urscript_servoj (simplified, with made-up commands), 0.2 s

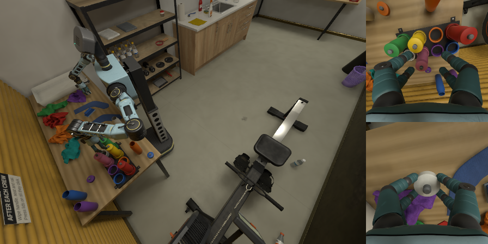R joints 52 81 -86 66 99 -57 -108, 366 -611 878, 0 0 -100, 0 100 0, 32, tips 20 -23 129, 19 25 130, -19 26 131, -19 -25 130. L joints 75 93 -71 135 94 -93 -48, 332 330 1101, 0 0 -100, 0 100 0, 54, tips 19 35 131, 19 -35 131, -19 -35 131, -19 35 131. Torso joints 812. Base. Camera 57 943 1869, -28 -49 -83, -83 56 -5
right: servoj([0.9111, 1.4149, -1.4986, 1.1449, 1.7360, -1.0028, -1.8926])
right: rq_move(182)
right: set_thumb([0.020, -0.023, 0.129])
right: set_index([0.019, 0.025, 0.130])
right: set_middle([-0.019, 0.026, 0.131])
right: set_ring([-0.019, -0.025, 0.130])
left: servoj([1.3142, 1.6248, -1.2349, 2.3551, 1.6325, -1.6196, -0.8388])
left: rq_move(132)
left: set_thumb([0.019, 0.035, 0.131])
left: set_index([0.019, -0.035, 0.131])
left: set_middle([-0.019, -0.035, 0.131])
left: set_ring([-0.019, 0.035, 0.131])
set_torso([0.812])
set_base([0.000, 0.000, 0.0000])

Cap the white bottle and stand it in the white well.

right: servoj([0.9106, 1.4145, -1.4986, 1.1437, 1.7366, -1.0028, -1.8937])
right: rq_move(216)
right: set_thumb([0.019, 0.002, 0.119])
right: set_index([0.019, -0.015, 0.109])
right: set_middle([-0.019, -0.016, 0.109])
right: set_ring([-0.019, 0.015, 0.108])
left: servoj([1.3146, 1.6256, -1.2345, 2.3572, 1.6328, -1.6196, -0.8374])
left: rq_move(133)
left: set_ring([-0.019, 0.034, 0.131])
set_base([-0.005, -0.006, 0.0637])
